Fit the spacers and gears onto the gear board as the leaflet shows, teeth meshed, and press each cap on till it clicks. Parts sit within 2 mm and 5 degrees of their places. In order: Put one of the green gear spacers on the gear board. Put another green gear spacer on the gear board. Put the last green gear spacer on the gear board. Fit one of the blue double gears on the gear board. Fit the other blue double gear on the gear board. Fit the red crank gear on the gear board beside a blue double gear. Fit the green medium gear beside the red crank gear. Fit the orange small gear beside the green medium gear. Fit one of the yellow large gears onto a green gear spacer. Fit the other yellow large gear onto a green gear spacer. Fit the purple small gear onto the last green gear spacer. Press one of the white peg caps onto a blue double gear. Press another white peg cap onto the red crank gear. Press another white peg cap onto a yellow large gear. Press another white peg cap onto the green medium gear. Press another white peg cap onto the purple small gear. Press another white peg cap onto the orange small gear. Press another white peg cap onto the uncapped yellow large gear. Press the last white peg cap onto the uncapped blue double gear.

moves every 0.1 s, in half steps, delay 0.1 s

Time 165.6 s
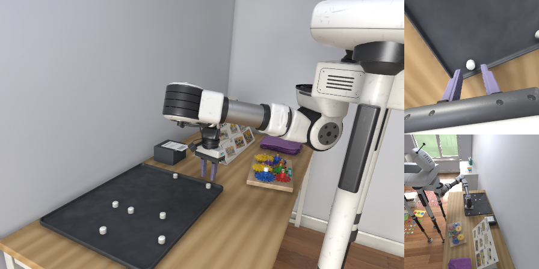C519 R508628495500600500422500563036e487537413

hold
R499512497
R500526494
R499534496
R501534496
R501528498
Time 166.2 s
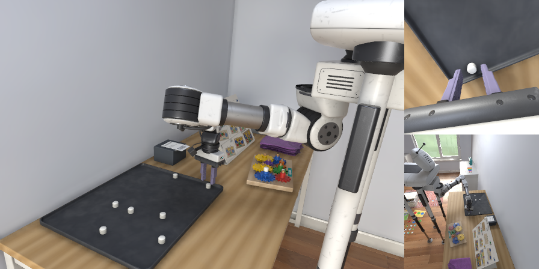C519 R508633494500600500422500563036e486540413

R500522500
R500514500
hold
hold
R500498500500500500464
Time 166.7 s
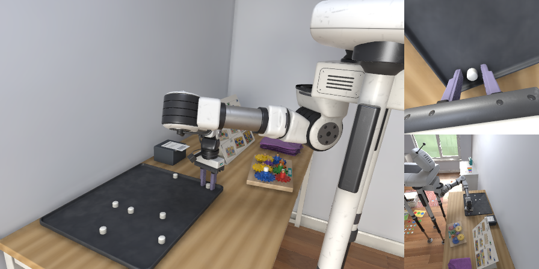C519 R508638494500600500422500563036e486542414

hold
R500500500
hold
hold
hold
R500496500
